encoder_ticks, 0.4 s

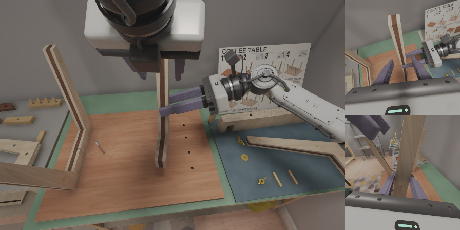R joints 54 41 -59 98 -60 51 -46, 463 21 264, -2 94 -34, 97 -7 -25, 47. L joints 151 15 -115 118 -75 62 91, 430 25 399, 57 -3 -82, -6 -100 0, 62. Torso joints 391. Base. Head 0 50. Camera 147 0 596, 65 0 -76, 0 -100 0
2657,2510,1377,3159,1370,2631,1524,47,3761,2221,738,3393,1193,2751,3085,62,391,0,0,2048,2048,2614

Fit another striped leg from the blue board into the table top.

2656,2509,1380,3155,1375,2634,1519,37,3743,2213,722,3390,1168,2734,3093,62,391,0,0,2048,2046,2613
